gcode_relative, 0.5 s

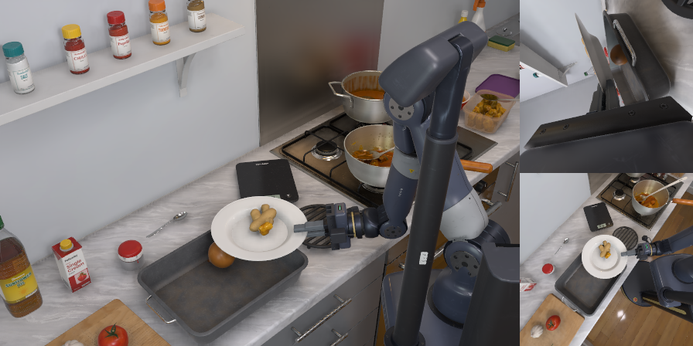R 186 388 123, 0 99 -16, -2 -16 -99, 4. Camera -913 396 1097, 81 6 -59, 6 -100 -3

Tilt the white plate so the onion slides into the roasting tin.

G91 G1 X98.0 Y7.1 Z-5.2 A0.0 B0.3 C-10.8 S0.0
